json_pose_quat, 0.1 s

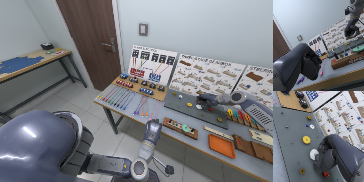R 656 -210 42, 2 2 -100, 78 62 3, 7, tips 17 31 107, 18 63 108, 6 43 74, -10 40 66, -21 39 59. L 373 18 70, 76 -7 -65, -65 -9 -75, 0, tips 21 -44 80, 18 -48 125, 6 -43 74, -10 -40 66, -22 -38 60. Base. Camera 106 34 573, 64 31 -70, 43 -90 0
{"right": {"position": [0.656, -0.210, 0.042], "rotation": [0.006, 0.433, 0.901, 0.014], "gripper": 0.007, "thumb": [0.017, 0.031, 0.107], "index": [0.018, 0.063, 0.108], "middle": [0.006, 0.043, 0.074], "ring": [-0.010, 0.040, 0.066], "little": [-0.021, 0.039, 0.059]}, "left": {"position": [0.373, 0.018, 0.070], "rotation": [0.258, -0.661, 0.621, -0.333], "gripper": 0.000, "thumb": [0.021, -0.044, 0.080], "index": [0.018, -0.048, 0.125], "middle": [0.006, -0.043, 0.074], "ring": [-0.010, -0.040, 0.066], "little": [-0.022, -0.038, 0.060]}, "base": [0.000, 0.000, 0.000]}

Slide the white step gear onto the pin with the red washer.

{"right": {"position": [0.655, -0.210, 0.030], "middle": [0.006, 0.044, 0.074], "ring": [-0.010, 0.040, 0.065], "little": [-0.022, 0.040, 0.059]}, "left": {"thumb": [0.021, -0.044, 0.081], "index": [0.017, -0.049, 0.125], "middle": [0.006, -0.043, 0.075], "ring": [-0.010, -0.041, 0.066], "little": [-0.022, -0.039, 0.061]}}
